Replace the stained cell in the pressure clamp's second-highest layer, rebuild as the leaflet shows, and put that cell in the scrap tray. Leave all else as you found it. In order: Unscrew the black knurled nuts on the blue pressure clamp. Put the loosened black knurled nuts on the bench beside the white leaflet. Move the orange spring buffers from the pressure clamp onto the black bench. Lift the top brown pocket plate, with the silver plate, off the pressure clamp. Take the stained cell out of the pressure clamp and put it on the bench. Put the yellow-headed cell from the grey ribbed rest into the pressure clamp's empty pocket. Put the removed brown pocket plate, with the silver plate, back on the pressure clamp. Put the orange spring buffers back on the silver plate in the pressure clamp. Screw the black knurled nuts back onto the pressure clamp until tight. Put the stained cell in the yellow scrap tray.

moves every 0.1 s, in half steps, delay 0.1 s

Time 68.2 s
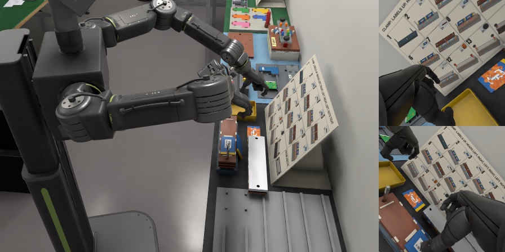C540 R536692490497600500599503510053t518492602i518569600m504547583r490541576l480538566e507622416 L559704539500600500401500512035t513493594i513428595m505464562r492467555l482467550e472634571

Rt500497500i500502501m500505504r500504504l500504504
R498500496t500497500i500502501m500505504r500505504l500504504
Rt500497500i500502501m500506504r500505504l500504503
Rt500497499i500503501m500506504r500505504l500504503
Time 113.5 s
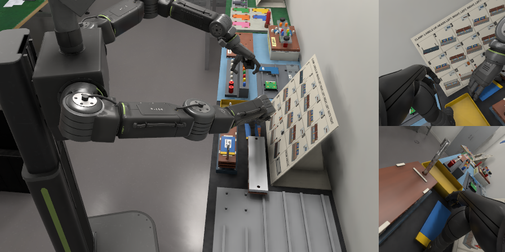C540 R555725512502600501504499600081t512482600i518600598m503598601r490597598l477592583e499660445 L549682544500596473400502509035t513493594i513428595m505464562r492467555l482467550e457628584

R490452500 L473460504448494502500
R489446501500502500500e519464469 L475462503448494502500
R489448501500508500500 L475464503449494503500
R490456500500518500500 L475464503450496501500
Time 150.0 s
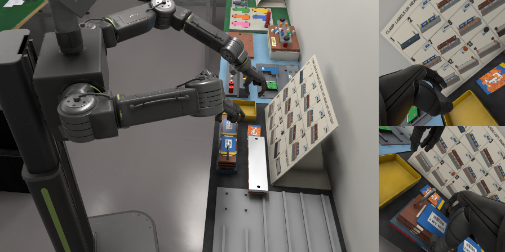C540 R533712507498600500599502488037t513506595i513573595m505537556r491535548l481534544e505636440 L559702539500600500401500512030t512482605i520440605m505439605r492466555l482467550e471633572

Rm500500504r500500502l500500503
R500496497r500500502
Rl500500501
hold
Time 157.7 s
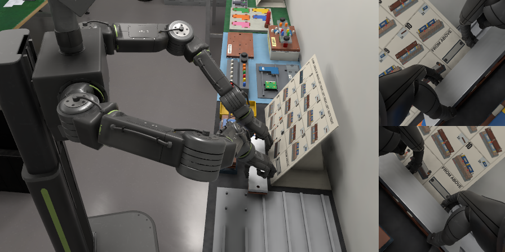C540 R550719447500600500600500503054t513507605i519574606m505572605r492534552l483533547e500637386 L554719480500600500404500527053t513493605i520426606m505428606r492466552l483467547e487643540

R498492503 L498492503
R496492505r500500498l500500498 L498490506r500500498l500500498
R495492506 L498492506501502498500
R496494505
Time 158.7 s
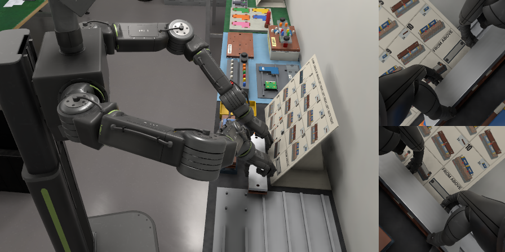C540 R550718448500600500600500502053t513507604i520574605m505572605r492534548l482534544e501636386 L554718481500600500404500527053t513493604i519426606m505428606r492465548l482466544e487643540

Rt499524497r500501499l500501499 L497502500
R499504502 L497504500
hold
hold
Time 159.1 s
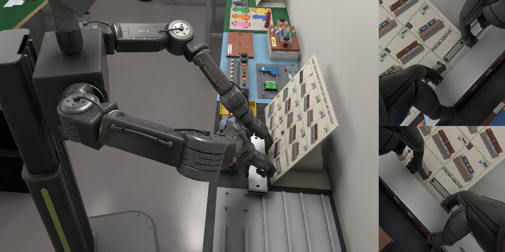C540 R550719448500600500600500502054t513507605i520574605m505571605r492535547l482535543e501637386 L554719481500600500404500527053t513493605i519426606m505428606r491465547l482465543e487643540

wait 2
Rt499519498i499492500m500491498r500501500 Lt500483498i500509500m500509498
Rt500506500i500497500m500497500r500501500 Lt500494500i500503500m500503500
Rt500499500i500501500m500501500r500499500 Lt500501500i500499500m500499500
Rt500499500i500501500m500501500r500499500 Lt500501500i500499500m500499500
Rt500499500i500502500m500502500 Lt500501500i500498500m500498500
R497500500t500498500i500502500m500502500 Lt500502500i500498500m500498500
R497506500t500494500i500506500m500506500r500500501l500500501 L498504503t500507500i500494500m500494500r500500501l500500501
R497512500t500493500i500506500m500507500r500498502 L498512503t500508500i500493500m500494500r500502503l501502502
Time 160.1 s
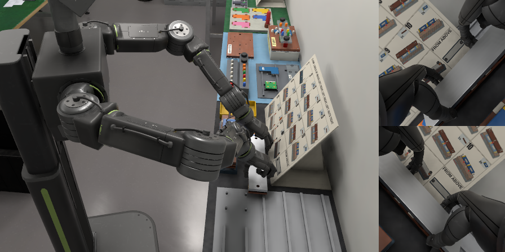C540 R550719448500600500600500503059t513504605i520576605m505574605r492535547l482535543e501637386 L554719481500600500404500527059t513495605i520423606m505425606r491465547l482465543e487644540

R497516500t500495500i500503500r500499505l501498504 L499516502i500495500r500501505l501502504
R497516500r500499504l501498505 L497518500t499502500i500500499r500501503l500501503
R499512502 L497512500i500503500r500500502l500500502
Rr500500502 Lr500500502l500500501
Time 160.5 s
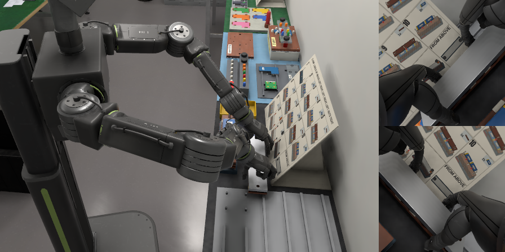C540 R550721448500600500600500503071t513497605i520581605m505581605r492534551l482534546e501639387 L554721481500600500404500527072t513503605i520417606m505420606r491466551l482467546e487645540

Rt500501500l500500501 Ll500500501
Rr500500502l500500502 Ll500500501
Lr500500502l500500501
R497498500r500500502 Ll501500501
Rt500502500i500497500m500498500 Lt500498500i500502500m500502500r500500502l501500502
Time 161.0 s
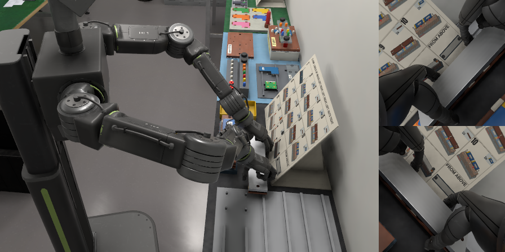C540 R550722448500600500600500503070t513498605i520581605m505581605r492534554l482533550e501639387 L554722481500600500404500527070t512502605i520419606m505419606r491466554l481467548e487646539

Rt500508500i500492500m500492500 Lt500492500i500508500m500508500
Rt500511500i500488500m500488500 Lt500489500i500511500m500511500
Rt500511500i500488500m500488500 Lt500489500i500511500m500512500
Rt500502500i500502500m500488500 Lt500494500i500497500m500512500
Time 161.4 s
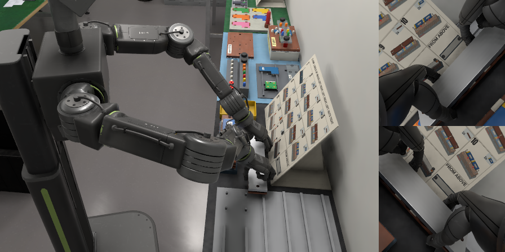C540 R550722448500600500600500503056t513505605i520574605m505572606r492534555l482533550e501639387 L554722481500600500404500527056t513495605i520426605m505428606r491466555l482467550e487646539

Rt500507500i500497500m500498499 Lt500494500i500502500m500502499
Rt501523498i499490500m500493498r500501498l500500498 Lt501478498i499510500m500508498r500500498l500500499
Rt502538492i499482498m500486495r500500497 Lt502464493i499518498m500515495l500500498
Rt502539491i499481498m500483496l501500498 Lt503461491i499519498m500518495r500500497
Rt502539490i499479497m500481495r500500498l501500498 Lt502461490i499520497m500519495l501500498
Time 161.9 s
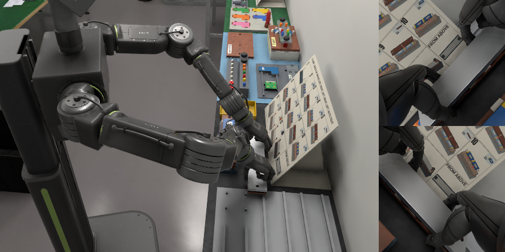C540 R550722448500600500600500503053t513506605i520573605m505571605r492534554l482533549e501639387 L554722481500600500404500527053t513494605i519427606m505429605r491466554l482467549e487646539

Rr500500498 Lr500500498l501499498
R499492502r500500498l500500498 L497492500m499519495r500500498
R499488502r500500498l500500498e503486505 L497488500r500500498l500500498
R499486502e503488502 L497486500e502488497
R496488502r499500498l500500498 Lr500500498l500500498e502492497
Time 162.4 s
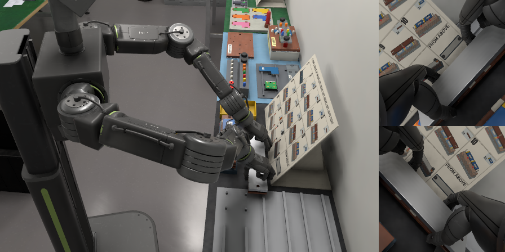C540 R550722448500600500600500502053t514507605i520573605m505571605r492534550l482533546e501639387 L554722481500600500404500527052t513493605i519427605m505429605r492466551l482466546e487646540

hold
hold
Rr500501499l500501499 Lr500499498l500499499
hold
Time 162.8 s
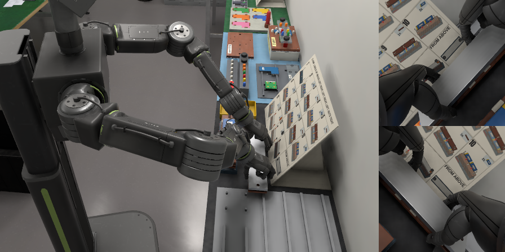C540 R550721448500600500600500502053t514507605i520573605m505571605r492534548l482534544e501638387 L554721481500600500404500527052t513493605i519427605m505429605r492466548l482466544e487644540

R499494502 L497494500
R497484500 L497484500
R497468500t501539489r500501499l500501499 L497468500
R496444502 L496444502
R496420502 L496422502
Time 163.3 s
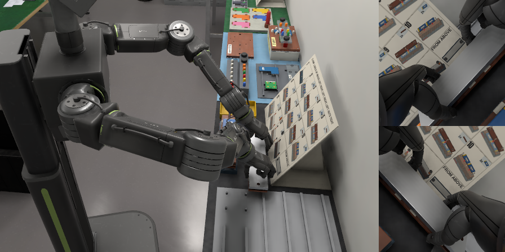C540 R550719448500600500600500502052t514507605i520573605m505571605r492535547l482535543e501637386 L554719481500600500404500527052t513493605i519427605m505429605r492465548l482465543e487644540

R495398503e492446488 L495400503e498440516
R494386508e490438490 L492386507t501462490r500499499l500499499e494432521
R480388525e494438501 L481388523e486430537
R465402544e502448517 L465402544e475434557
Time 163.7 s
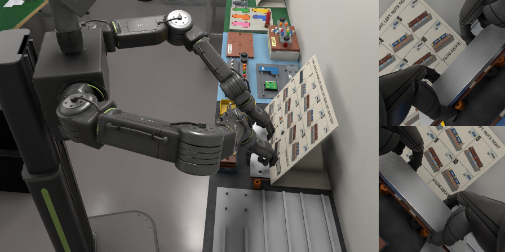C540 R550704448500600500600500502052t514507605i520573605m505571605r492535547l482535543e499630384 L554704481500600500404500527052t513493605i519427605m505429605r492465547l482465543e487635543

R448432568e511464534 L448432568
R437460585e522480556 L434458586
R428482596e528490571 L428482596
R427494598t500538490r500501500e529492582 L424494598
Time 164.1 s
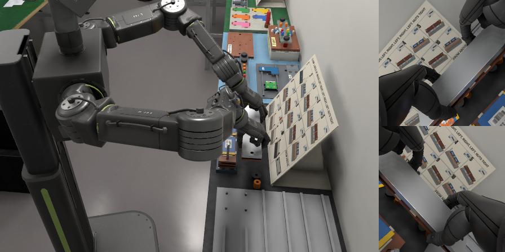C540 R543694458500600500600500502052t514507605i520573605m505571605r492535547l482535543e500623387 L547694491501600500404501527052t513493605i519427605m505429605r492464547l481464542e482626554

R428498593e524480591 L428500593
R433500584e518466596 L433502584
R448506566e511464586 L446508564t500462490
R463510542e506474563 L462512544
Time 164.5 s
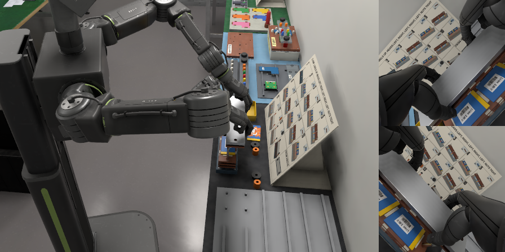C540 R532694472500600500600500502053t513507605i520573605m505571605r492536547l482535543e504620400 L536694505501600500404501527052t513493605i519427605m504429605r492464547l481464542e473624569

R480510522e504488534 L478510524
Re502496517
hold
R497498498500498500500
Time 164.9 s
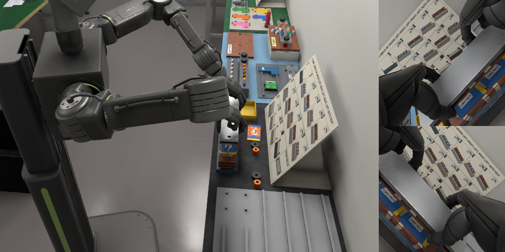C540 R529696477500600500600500502052t513507605i520573605m505571605r492536547l482535543e505617408 L533696510500600500404500527052t512493605i519427605m504429605r492464547l481464542e469625574

L496498499
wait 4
R498496496 L497498498
hold
hold
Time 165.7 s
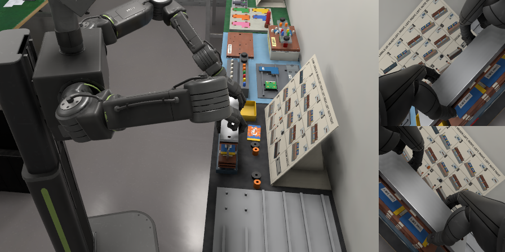C540 R529696477500600500600500502052t514507605i520573605m505571605r492536547l482535543e505617408 L533696510500600500404500527052t513493605i519427605m504429605r492464547l481464542e469625574

L497496498
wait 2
R497498498
R495498496 L498496496502502501500
R497500495502500501500 L498498496
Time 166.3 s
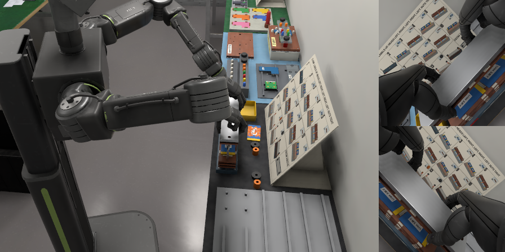C540 R529696476500600500600500502052t513507605i520573605m505571605r492536547l482535543e505617408 L533696509500600500404500527052t513493605i519427605m504429605r492464547l481464542e469625574

R497504495 L498502496t499462490m501519495
R497508498 L497508498
R497510498 L497510498
R498510499t499538490 L496512499
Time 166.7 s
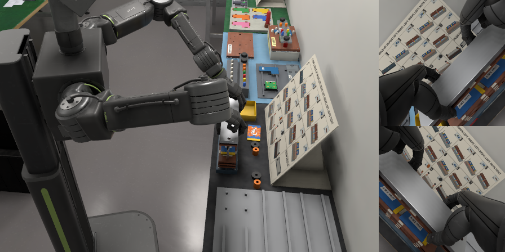C540 R529697476499600501600501502053t514507605i520573605m505571605r492536547l482535543e505617407 L533697509499600501404499527052t513493605i519427605m506429605r492464547l481464542e470625573

R498510499 L496512499
R498512499 L496512499
R498512499 L497512498
R497512498 L498510499
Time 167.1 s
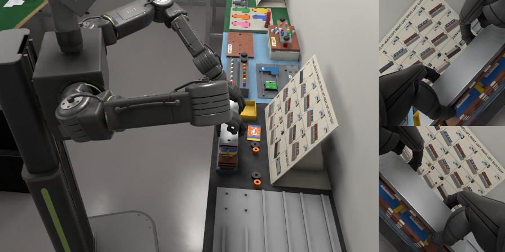C540 R529699476499600501600501502053t513507605i520573605m505571605r492536547l482535543e505619408 L533699509499600501404499527052t513493605i519427605m506429605r492464547l481464542e470627573

R497510498 L498508499
R497508498502498501500 L497506498502502504500
R500506497503498505500 L498504496503502505500
R501506496505498507500 L499502494505502507500
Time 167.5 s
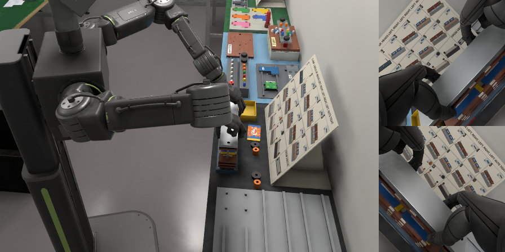C540 R529702476499600501600501502053t513507605i520573605m505571605r492536547l482535543e506620408 L533701509498600501404498527052t513493605i519427605m506429605r492464547l481464542e470628572

R501508496508500506500 L501500496506502505500
R499510494507500503500 L499502494507502503500
R498512496 L498506496
R498512496 L498510496
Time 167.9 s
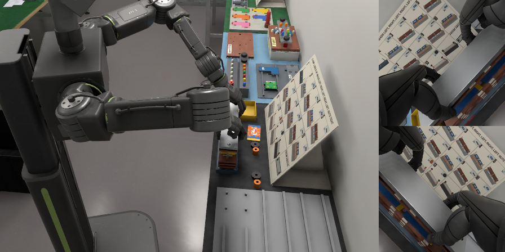C540 R529703476496600504600504502053t513507605i520573605m505571605r492536547l482535543e506622406 L533702509496600504404495527053t512493605i519427605m506429605r492464547l481464542e472627571

R498514496e502508504 L498512496
R498514496e502506504 L498512496
R498514496e502506504 L498512496
R498512496e502508501 L498514496
